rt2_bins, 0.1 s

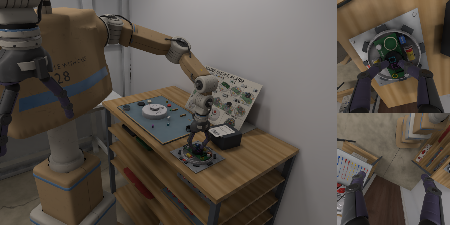R 291 -288 464, 0 0 -100, 0 100 0, 126, tips 0 -74 146, 0 74 147. L 401 390 48, 0 0 -100, 73 68 0, 21, tips 0 19 145, 0 -18 146. Base. Camera 666 -553 707, -36 82 -45, 90 43 5

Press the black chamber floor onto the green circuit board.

0 128 128 128 128 128 128 0 128 128 128 128 128 128 128 128 126 128 128 128 255 128 123 125 128 135 124 128 128 128
